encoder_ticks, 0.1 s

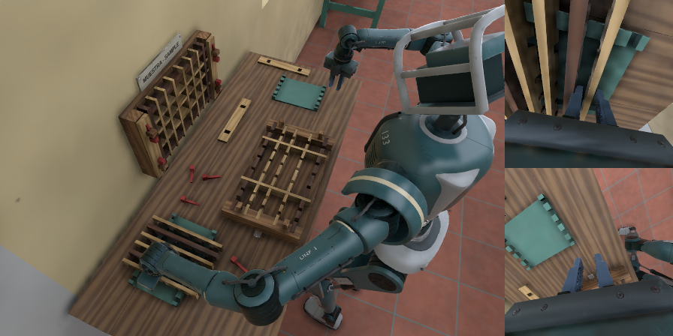R joints 79 70 -79 109 -93 93 -50, 420 -340 172, 0 0 -100, -100 1 0, 22. L joints 73 73 -97 67 -87 52 8, 476 586 37, 25 6 -97, -24 97 0, 22. Torso joints 414. Base. Camera 59 678 1039, 35 -47 -81, -79 -61 1
2951,2839,1151,3289,987,3101,1475,22,2882,2884,941,2813,1056,2639,2136,22,414,0,0,2048

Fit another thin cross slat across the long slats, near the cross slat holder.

2951,2838,1151,3288,987,3101,1475,22,2882,2884,942,2812,1058,2639,2131,22,414,0,0,2048
